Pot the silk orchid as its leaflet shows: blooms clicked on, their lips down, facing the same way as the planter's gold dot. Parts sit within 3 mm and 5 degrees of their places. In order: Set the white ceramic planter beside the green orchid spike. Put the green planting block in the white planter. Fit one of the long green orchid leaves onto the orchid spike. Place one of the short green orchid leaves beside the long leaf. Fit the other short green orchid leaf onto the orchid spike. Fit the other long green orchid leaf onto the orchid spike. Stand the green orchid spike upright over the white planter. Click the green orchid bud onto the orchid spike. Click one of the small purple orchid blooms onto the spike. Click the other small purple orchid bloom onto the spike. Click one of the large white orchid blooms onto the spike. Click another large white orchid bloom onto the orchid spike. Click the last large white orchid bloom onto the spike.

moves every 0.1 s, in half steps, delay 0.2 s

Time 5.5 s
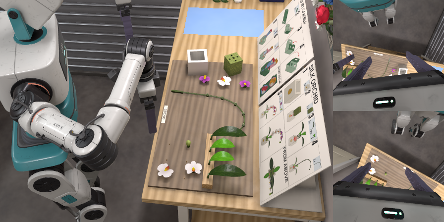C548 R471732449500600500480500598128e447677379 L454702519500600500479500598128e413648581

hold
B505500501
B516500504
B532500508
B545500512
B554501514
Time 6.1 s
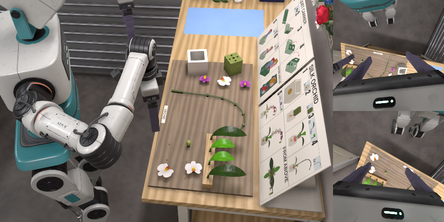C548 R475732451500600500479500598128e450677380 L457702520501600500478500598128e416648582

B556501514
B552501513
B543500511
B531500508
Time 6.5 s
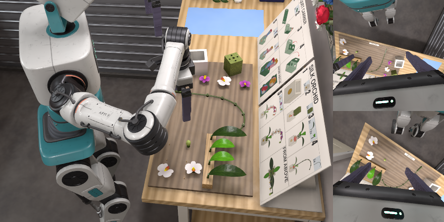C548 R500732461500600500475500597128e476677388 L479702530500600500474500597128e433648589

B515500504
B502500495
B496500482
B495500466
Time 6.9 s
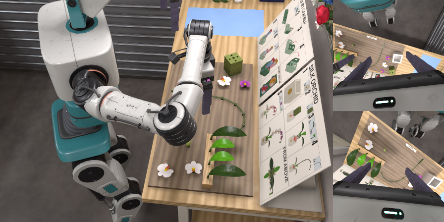C548 R512733466499600500473500596128e492677394 L490702534500600500473500596128e445648594

B495500452
R501500498 L504500498 B495501441
R498500496 L499500497 B495501434
B494501431
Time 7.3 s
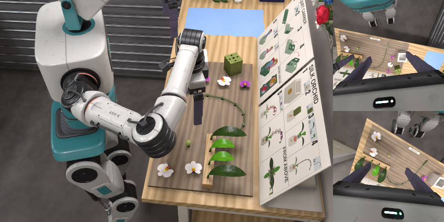C548 R505732453500600500484500599128e481677386 L491702524500600500484500599128e452648589

B494500432
B494500437
B495500445
B496500456
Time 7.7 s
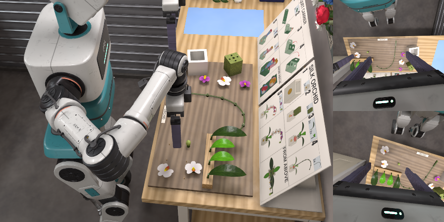C548 R492732433500600500505500600128e454677372 L492702504500600500504500600128e468648577

B498500471
R503500502 B499500487
L501500503
hold
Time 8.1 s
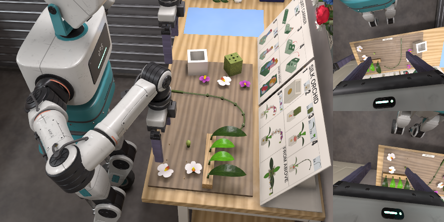C548 R482732422500600500516500599128e435677366 L491702494500600500516500599128e477648567

hold
R500500500
hold
hold
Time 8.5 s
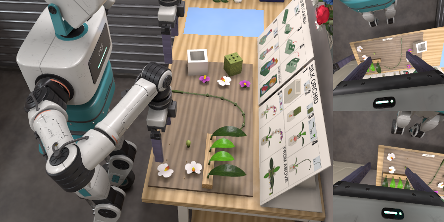C548 R483732423500600500516500599128e435677366 L491702494500600500516500599128e477648567

hold
L502500501
L508504506500504500500
L517508514498510499500
L525512524498516499500e501508523
L534518532499522497500e499510530
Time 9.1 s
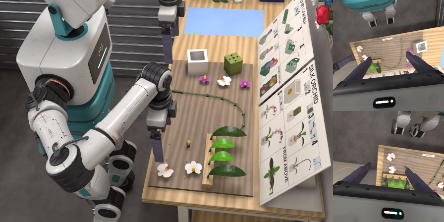C548 R483732423500600500516500599128e435677366 L492702494500600500517500598128e477648567

L538524540499526497500e500516536
L544528549499532497500e501524544
L548534557499536497500e501526549
L548540564499540497500e496528553
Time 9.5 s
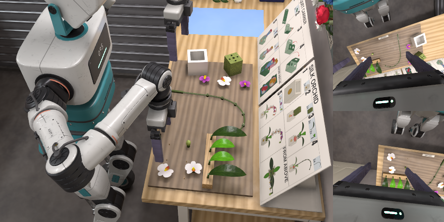C548 R483732423500600500516500599128e435677366 L499706501501600499533501595128e477651573

L546546570501544496500e493532556
L542552577502546497500e491536556
L539556582502548497500e488538557
L531560582504550498500e486540556
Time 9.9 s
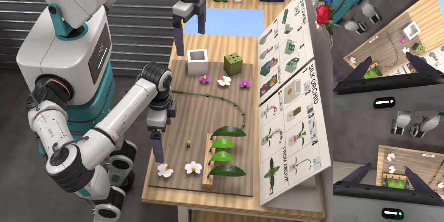C548 R483732423500600500516500599128e435677366 L509715515503600497559500581128e477658585

L525562580503550499500e484538552
L516564579504548501500e481538550
L510560577504546501500e477538547
L505558571504546501500e476536542
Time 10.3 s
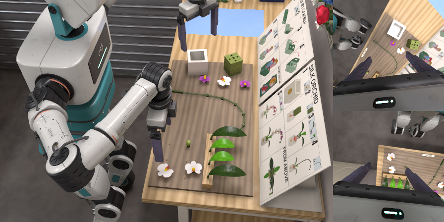C548 R483732423500600500516500599128e435677366 L516728532503600498584499554128e474666597

L501556563502542501500e475530536
L494550554502538501500
L493542546502532501500
L492536536503526502500
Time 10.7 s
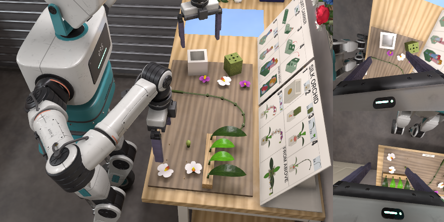C548 R483732423500600500516500599128e435677366 L518741548502600499597499522128e469674607

L494528527503520502500
L495518518502514501500
L498508511
hold
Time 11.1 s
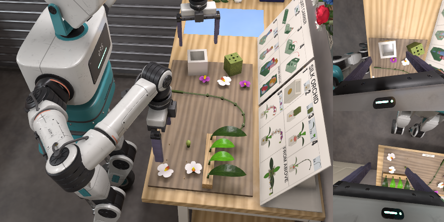C548 R483732423500600500516500599128e435677366 L516749556500600500600500501128e465679611

L500500500
hold
hold
hold
R501502503
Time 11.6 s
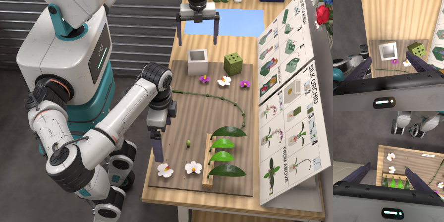C548 R483732423500600500516500599128e435677366 L516750558500600500600500499128e465680612

R503504509504500501500
R506508516508500498500
R506510523512500496500
R507512532517500497500
R510512538518502498500
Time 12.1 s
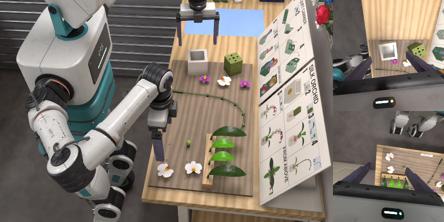C548 R483733425500600503516497599128e435678366 L516750558500600500600500499128e465680612

R513514545521502497500
R516514552525502495500
R517512557531504494500
R518508563533504494500e500536493
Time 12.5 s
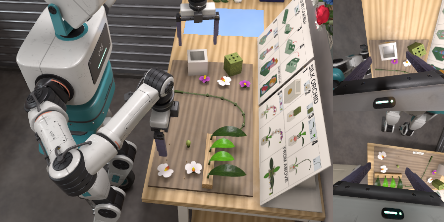C548 R486736433503599516517483597128e436681365 L516750558500600500600500499128e465680612

R520504567535506495500e502538494
R523500569539508495500e499536494
R528492570542510495500e494540491
R530486566543514493500e493542493
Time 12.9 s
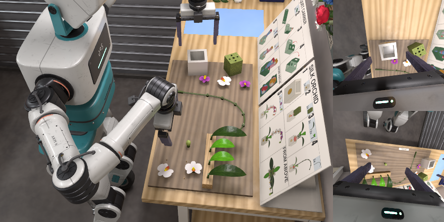C548 R490738446508592539519460590128e436688364 L516750558500600500600500499128e465680612

R532478563546516493500e488542492
R537470559549518492500e487542491
R542464548549522492500e481544492 Le497492501
R547458537551524493500e478544490
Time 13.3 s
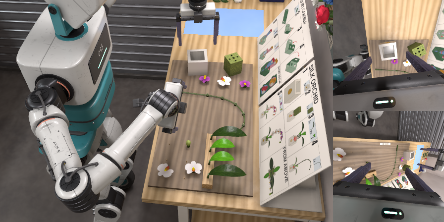C548 R496735461516574565524433570128e435696362 L516750558500600500600500499128e465680612

R552454523551528493500e475544490
R559450506551532493500e475546495
R560446490552534492500e470542494
R563446475554538496500e470538494
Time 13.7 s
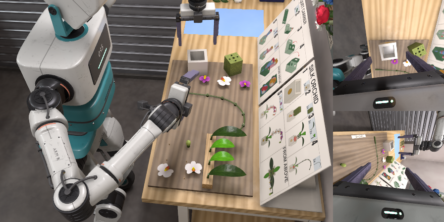C548 R506726469534544583530411535128e431706361 L516750558500600500600500499128e464680612

R567440466560540504500e479536498
R574436456569540513500e492532504
R583450438570544521500
R593482416569550530500
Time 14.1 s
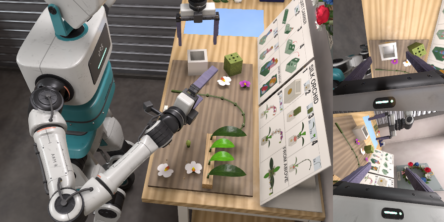C548 R520714465557509581532406488128e426714360 L516750558500600500600500499128e464680612

R594514402566552538500e507532512
R587538407567544551500e517522514
R580542436576532559500e535494512
R574534466584522562500e552476516
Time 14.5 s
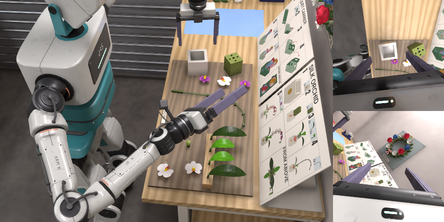C548 R539709448583488554534435433128e426721362 L516750558500600500600500499128e464679612

R570530480584520562500e556462517
R561534481582522561500e555448516
R551536482580528560500e554446520
R543538479576532559500e549442521
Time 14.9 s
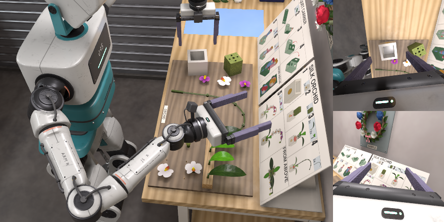C548 R556718438594503533533503406128e436717365 L516750558500600500600500499128e464679612

R533540476571536556500e543440522
R521544469563540553500e532436517
R511548462558544549500e526438518 Le499504502
R502546455555546547500e522440517 Le499504502
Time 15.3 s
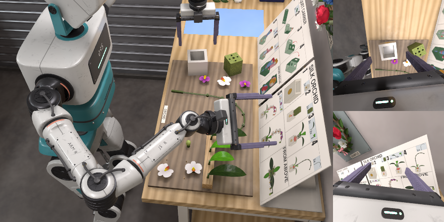C548 R566726433594529520497563422128e446705369 L516750558500600500600500499128e465679612

R494538455552548545500e516438518
R487528455547552541500e514442519
R482518456545554538500e511444520
R476510457542554534500e506444519
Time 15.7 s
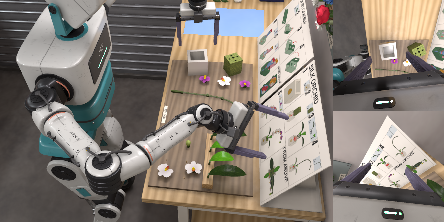C548 R567735424584555507451579464128e451692373 L516750558500600500600500499128e465680612

R473502455540556530500e502444518
R469494453540562527500e499446519
R465492445540572527500e500460517
R460496439539578529500e504482512
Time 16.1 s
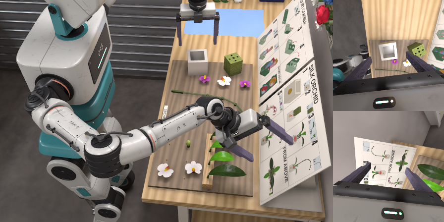C548 R562738414568573497428567515128e452680377 L516750558500600500600500499128e465680612

R454502440535576526500e507502505
R450504449531572526500e506510502
R448504460526566525500e506512502
R450502471523558523500e506510502
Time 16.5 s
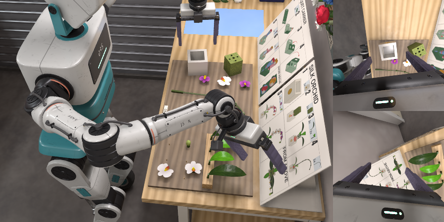C548 R553737401547587488441541570128e452675379 L516750558500600500600500499128e465680612

R450502478520554523500e508510503
R451500483519548522500
R455498488515542520500
R460496492514538519500
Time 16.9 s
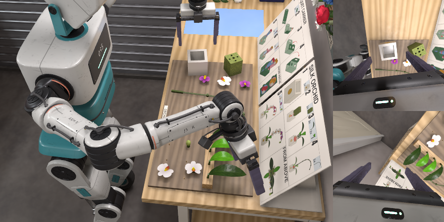C548 R542737394525596489475517595128e453678379 L516750558500600500600500499128e465680612

R465496495512532518500e503508502
R469496496510526514500e501508498
R475496498507522512500e503508499
R480496501506516509500
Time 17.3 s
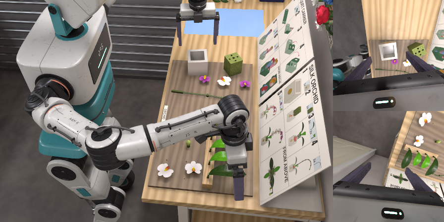C548 R533736392508600496503504600128e454678380 L516750558500600500600500499128e465680612

R486498500504510508500
R491498499502506504500
R497500501501502503500
hold
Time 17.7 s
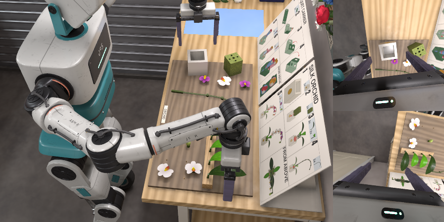C548 R528736392501600500515500599128e454680379 L516750558500600500600500499128e465680612

R500500500500500500500
hold
L500500500500500500474
L500514500
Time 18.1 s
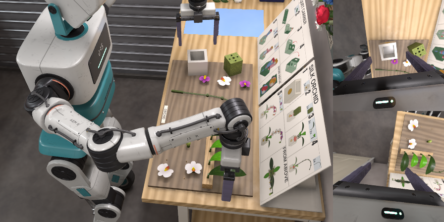C548 R528736392500600500516500599128e454680379 L516750558500600500600500499128e465680612

L500534500
L500546500
L500550500
L500548500
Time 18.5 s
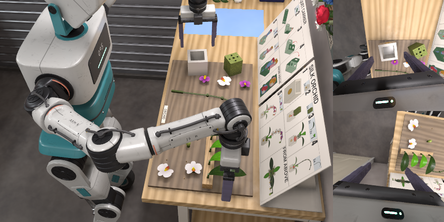C548 R528736392500600500517500599128e454680379 L516754558500600500600500499103e465681612

L500546500
L500542500
L499538502
L500530500e503506499
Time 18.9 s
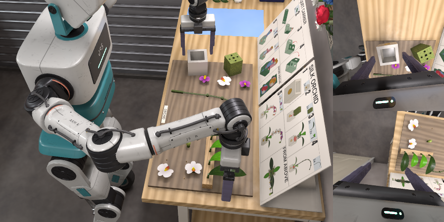C548 R528736392500600500517500599128e454680379 L516764558500600500600500499102e466684612

L500522500e500498500
L502512501
L500504500
hold
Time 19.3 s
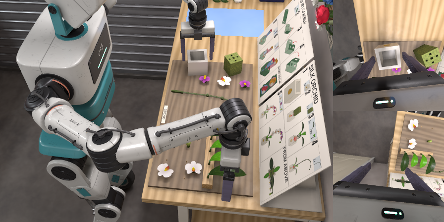C548 R528736392500600500517500599128e454680379 L516771558500600500600500499102e467686612

L500500500500502500474
hold
hold
hold
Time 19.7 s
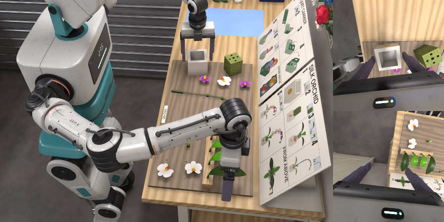C548 R528735392500600500517500599128e454680379 L516772558500600500600500498102e467686612

hold
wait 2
L500492500500500500492
L500482500
L501470498
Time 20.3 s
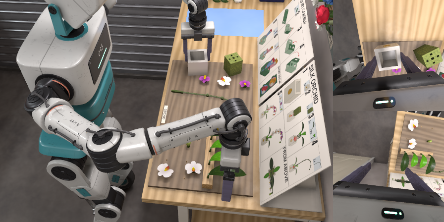C548 R528736392500600500517500599128e454680379 L516772558500600500600500498082e467686612

L501468498
L501474498
L500486500
L500492500
